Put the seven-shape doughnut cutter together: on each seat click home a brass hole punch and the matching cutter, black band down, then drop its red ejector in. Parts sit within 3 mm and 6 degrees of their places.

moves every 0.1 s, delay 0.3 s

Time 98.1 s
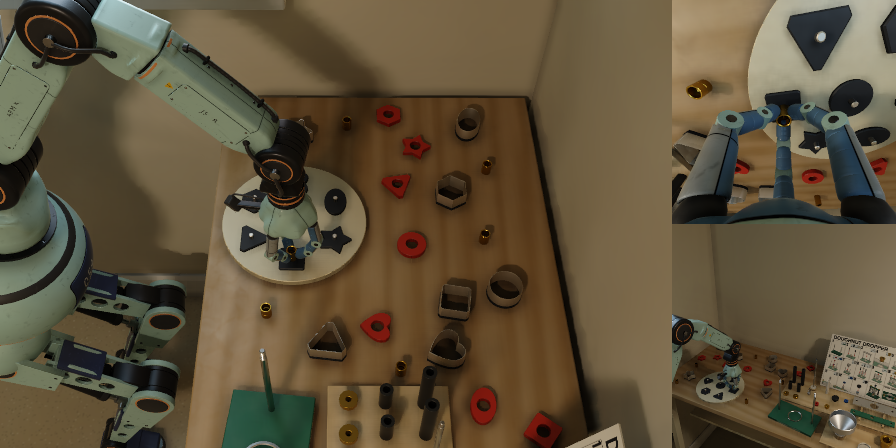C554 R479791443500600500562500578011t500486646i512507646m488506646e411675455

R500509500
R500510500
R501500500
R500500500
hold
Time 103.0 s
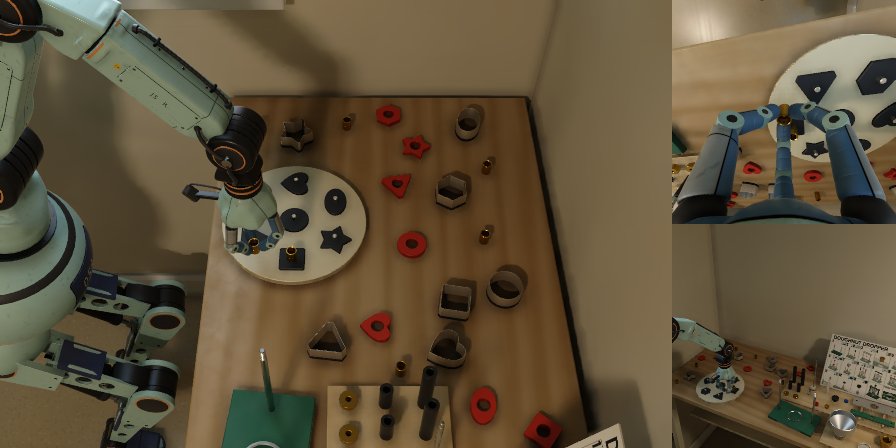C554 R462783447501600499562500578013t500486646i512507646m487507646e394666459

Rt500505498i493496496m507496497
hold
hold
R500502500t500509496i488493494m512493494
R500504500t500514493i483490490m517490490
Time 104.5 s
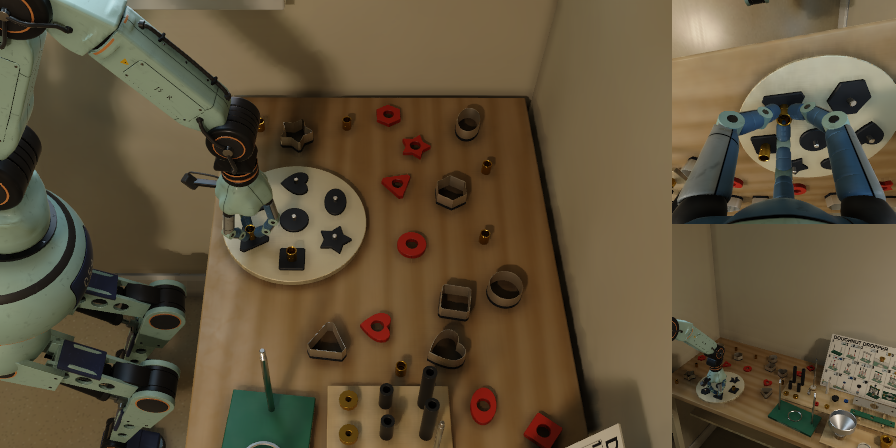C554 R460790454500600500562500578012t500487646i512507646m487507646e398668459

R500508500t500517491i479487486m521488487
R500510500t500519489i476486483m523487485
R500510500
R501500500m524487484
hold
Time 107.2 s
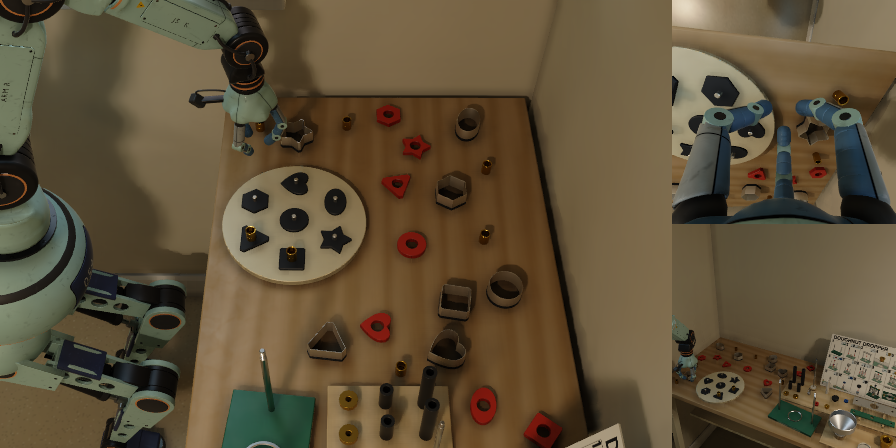C554 R460782505500600505538495592032t500476646i521512646m480512646e398668469

R500511532
R500512520
R500507509
R500503503
hold
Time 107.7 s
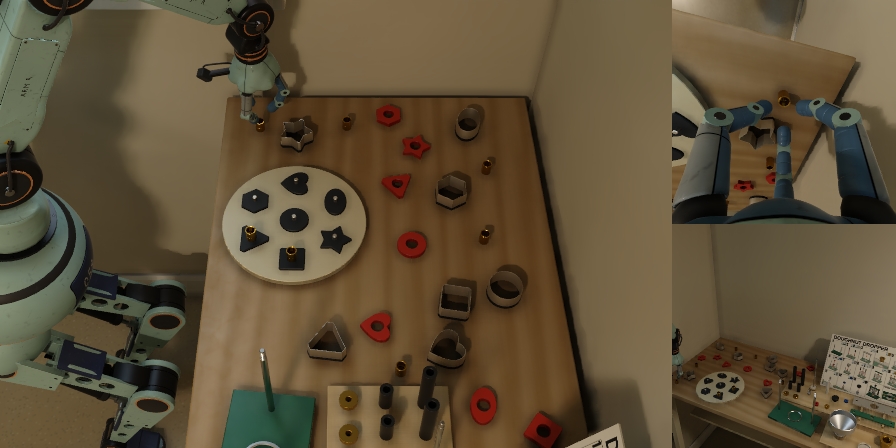C554 R460787525499600508530492595032t500476646i521512646m480512646e404673478

hold
R500502498
R500504496
R500508496
R500512497
R499514499
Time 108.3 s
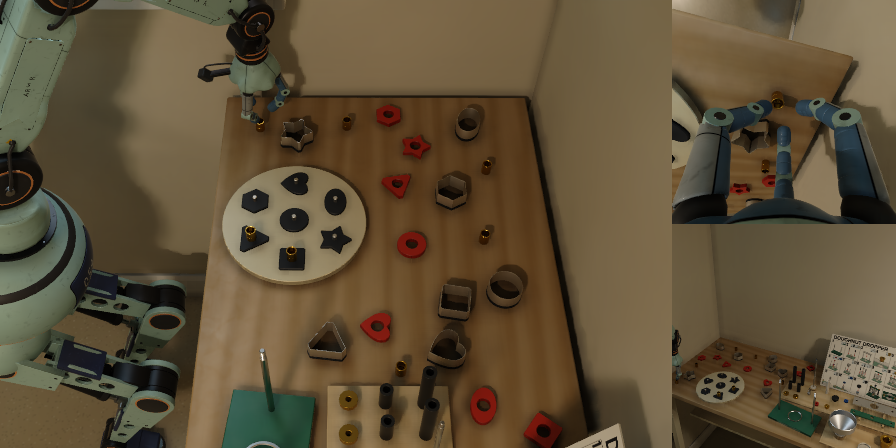C554 R460788525499600509530492595032t500476646i521512646m480512646e405673478

R499515500t500505500i496497500m504498500
R500512500t500511500i490494500m509495500
R501508500t500511500m509495500
R500505500t500502499i498499499m502499499
Rt500503498i494497497m505497497
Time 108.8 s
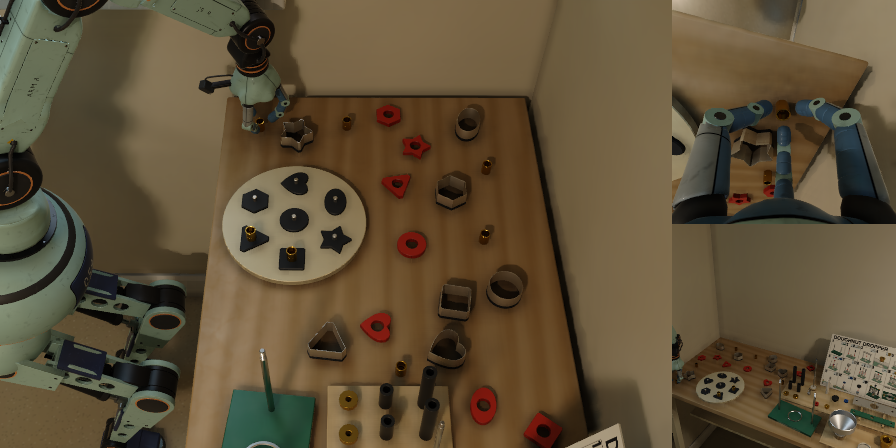C554 R460795524499600509530492595027t500479646i519511646m482511646e408675480

Rt500506496i491495494m509495495
Rt500505498i494496497m506496497
Rm505497498
hold
R500499499
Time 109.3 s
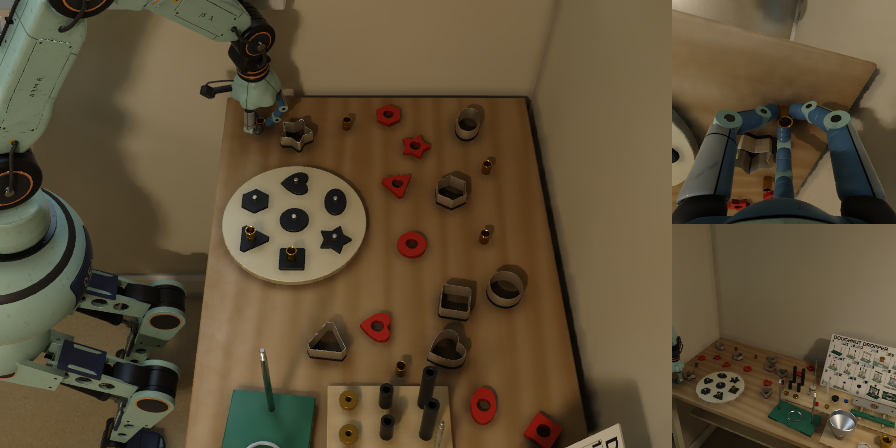C554 R460797524499600509530492595013t500486645i513507645m487507645e408676480

R500490494
R500481487
R500478473498500500500
R501481460497500500500i494497497m506496497
R501485453497501500500t500505498i493496497m507496497
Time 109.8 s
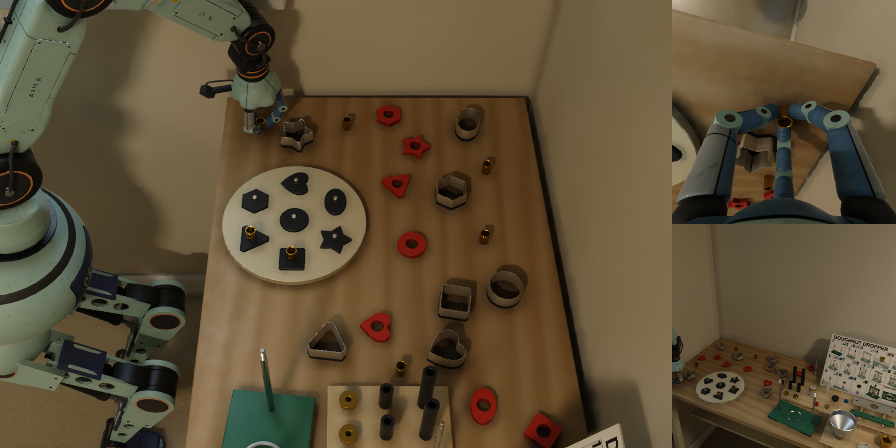C554 R460794522500600509530492595014t500485646i513507645m487507646e406673477

R501489450497501500500t500506497i492496496m508495496
R501492449496501500500t500507497i492495496m509495496
R501494450496501500500
R501498452496500500500
R500502456497500500500
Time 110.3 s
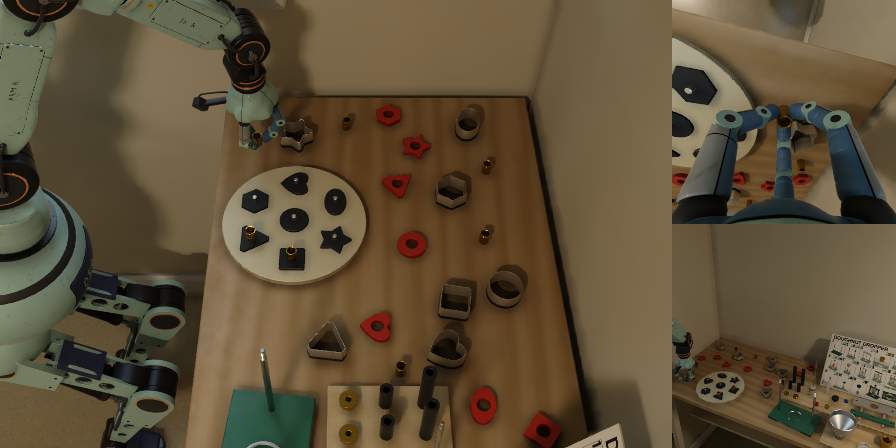C554 R460785499500600505531495595013t500486646i513507645m487507646e398668467

R501506468
R501509480
R500507491
hold
R500500500499500500500
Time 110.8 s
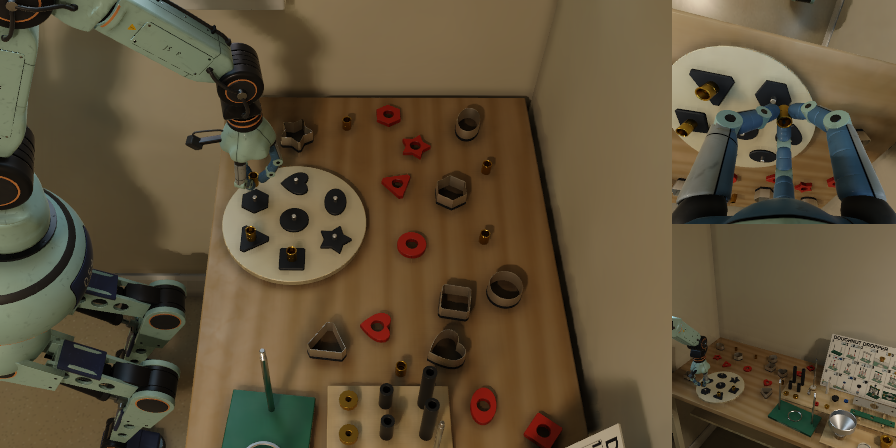C554 R461786477500600501531499595013t500486646i513507645m488507646e396667463

hold
hold
hold
R500501499501500500500
R500502498503500499500
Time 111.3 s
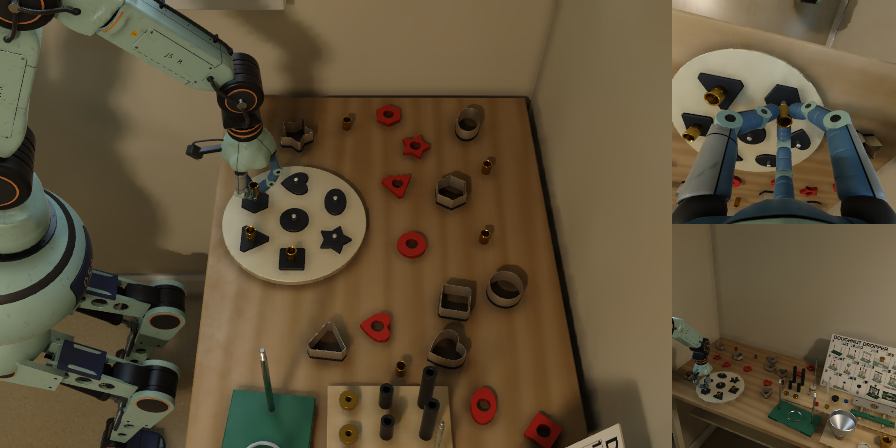C554 R461787475500600500531500595013t500486646i513507645m488507646e396667463

R500503498504500499500
R499503499504500499500
R499503500504500499500
R500502500503500499500
R500502499502500500500
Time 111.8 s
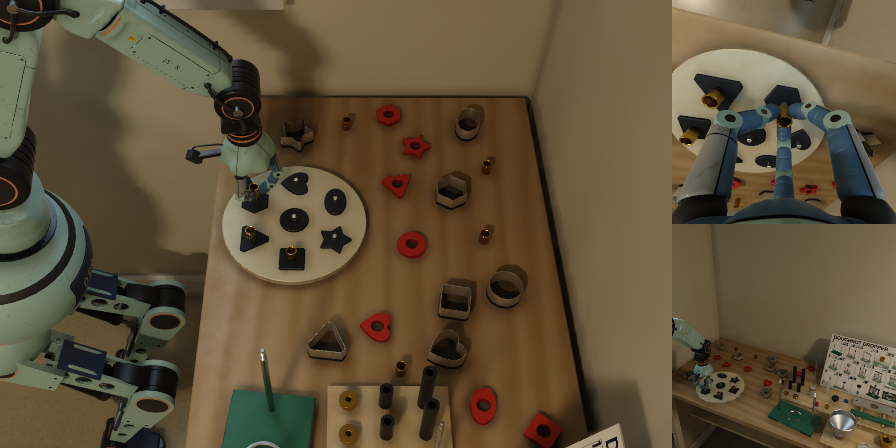C554 R461788475501600505531495595013t500486646i513507645m488507646e396667463

R500503500
R500503500m508494495
R500503500
R500503500
R500503500
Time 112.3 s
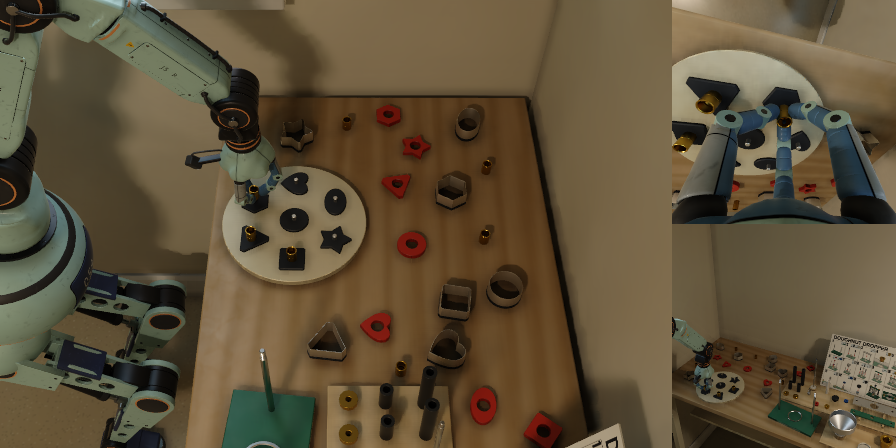C554 R461790475502600509531491595013t500486646i513507645m488507646e397667462

R500503500
R500503500t500504498i495498498m505497497
hold
hold
hold
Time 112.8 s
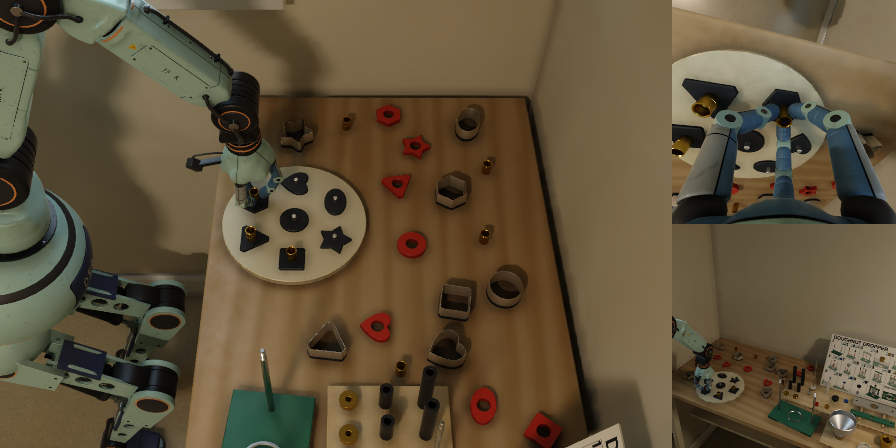C554 R461791475502600509531491595013t500485646i513507646m487507646e398668462

R500501500t500508496i491494495m510494494
R500502500t500512494i486491492m515491491
R500503500t500512494i485491491m515491491
R500504500t500513493i484491490m516490490
R500505500t500515492i482490488m518489488
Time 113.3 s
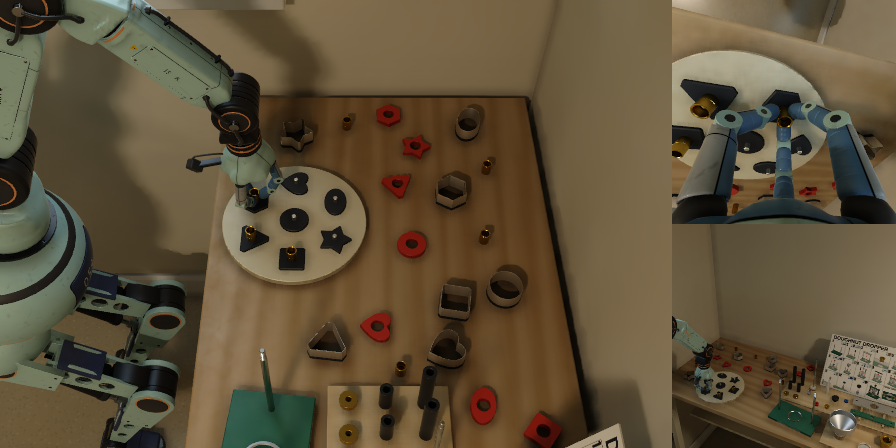C554 R461792475502600509531491595012t500486645i513507645m488507645e398668463

R500506500t500516491i480488487m520488486
R499507500t500517491i479488486m521487486
R499508500
hold
R500507500
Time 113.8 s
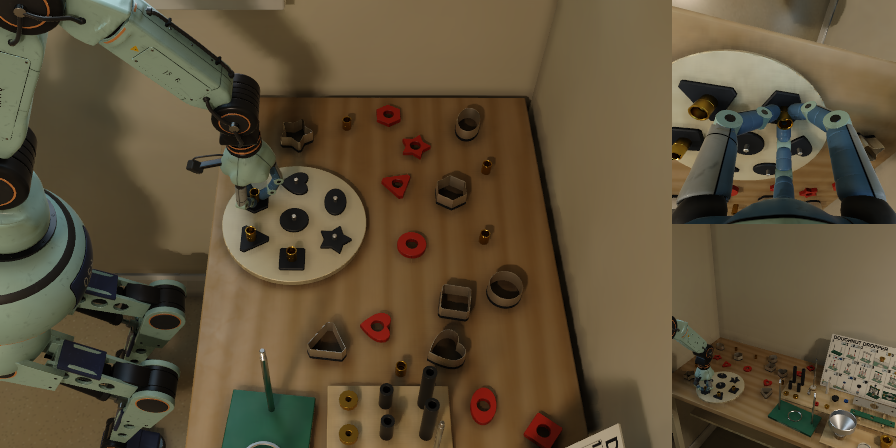C554 R461793475502600509531491595011t500487645i513506645m488506644e399668463

hold
R500500500i478487485m521489486
hold
hold
hold
hold
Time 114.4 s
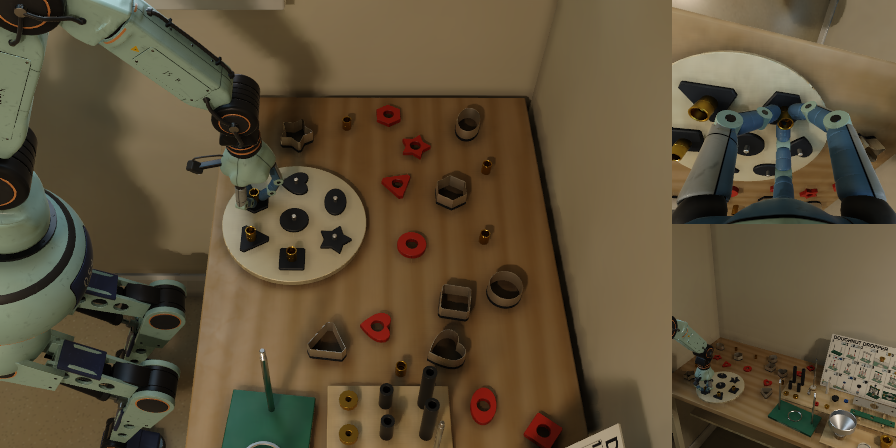C554 R461793475502600509531491595011t500487645i513507645m488506644e399668463

hold
R500501500t500514493i482490489m517491490
R500500500t500505498i493496497m507496497
R500499500t500499500i501500500m499500500
R500496500t500497500i502501500m498501500
R500486501t500496500i504502500m496502500
R502475503t500493500i505504500m494504500
R511470513499500500500t500493501i505504501m495504501
R521471525m496503501
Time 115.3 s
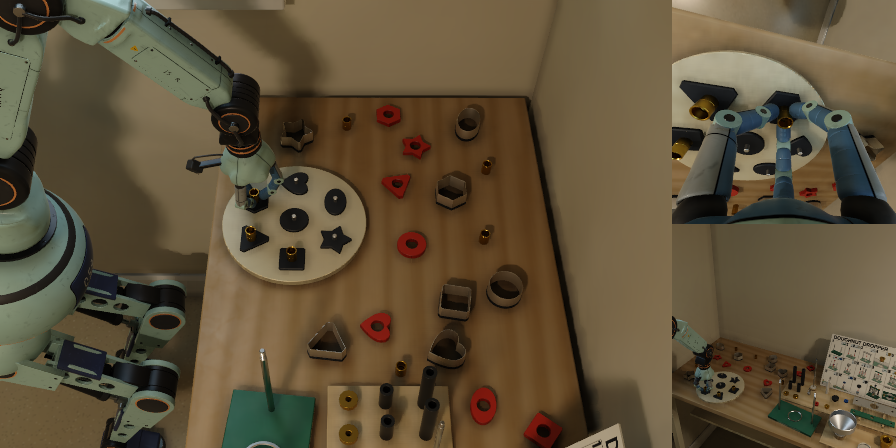C554 R461791475502600509531491595017t500484645i515508646m486507645e397667462

R528480534498500501500m498502501
R532490538
R533497540499500500500i501500500
R533501540498500500500
R533505540498500500500
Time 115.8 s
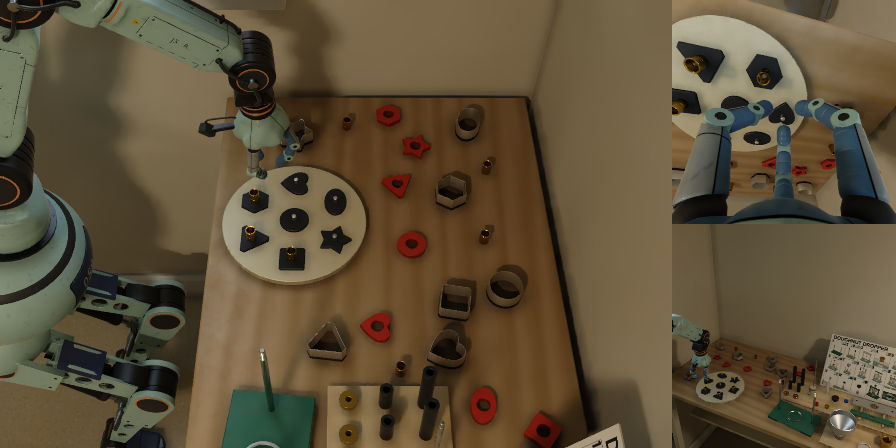C554 R470777487501600506531494595031t500477646i520512647m480511646e400669466

R533507540499499500500
R532509539499499500500
R532511539498500500500
R530513537
R526514532
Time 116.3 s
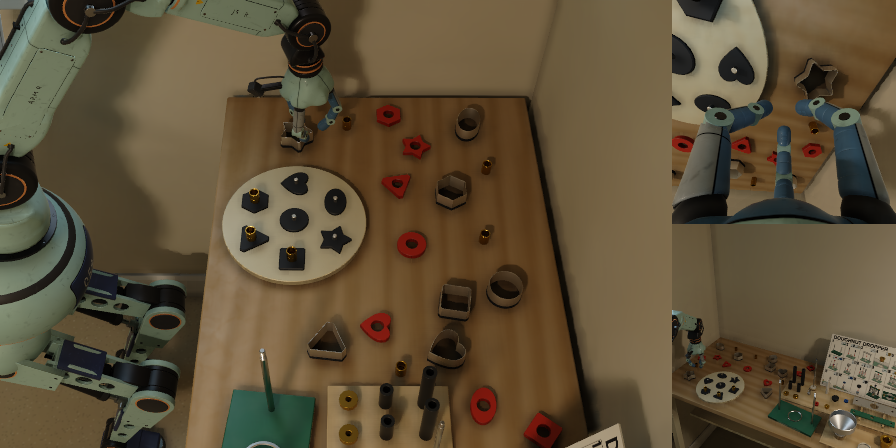C554 R489779509500600502531498595031t500476646i521512647m480512646e418682478

R519514523500500499500
R512513514
R506508506
hold
hold
